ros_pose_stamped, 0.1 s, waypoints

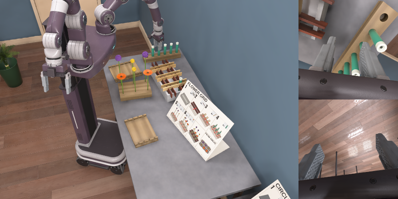R 103 -497 575, 5 -35 -94, 99 14 0, 94. L 341 480 182, 1 -1 -100, -76 65 -1, 45. Base. Camera 737 -1248 1442, -18 67 -72, 97 26 0
right_pose: {position: {x: 0.1028, y: -0.4973, z: 0.5748}, orientation: {x: 0.646, y: 0.742, z: -0.118, w: 0.134}}
right_gripper: {position: 0.0940}
left_pose: {position: {x: 0.3408, y: 0.4796, z: 0.1817}, orientation: {x: -0.419, y: 0.908, z: -0.004, w: 0.001}}
left_gripper: {position: 0.0446}
base: {forward: 0.0000, left: 0.0000, turn_left: 0.000}

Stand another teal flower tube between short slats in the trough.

right_pose: {position: {x: 0.1023, y: -0.4968, z: 0.5750}, orientation: {x: 0.646, y: 0.742, z: -0.118, w: 0.134}}
left_pose: {position: {x: 0.2968, y: 0.5285, z: 0.1744}, orientation: {x: -0.446, y: 0.895, z: 0.000, w: 0.001}}
base: {forward: -0.0005, left: 0.0006, turn_left: 0.000}
